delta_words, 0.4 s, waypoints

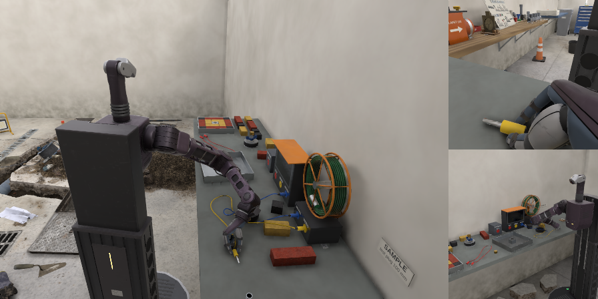R 67 764 742, 16 76 -63, -97 0 -25, 5, tips 13 26 105, 13 50 106, 5 37 63, -8 33 55, -18 33 50. Base. Camera 776, 2 43 90, 100 -4 0

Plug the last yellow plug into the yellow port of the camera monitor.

R down 1 tipaway 0 close 5t501518494i503482493m500500495r500500497l500500498 B500500500
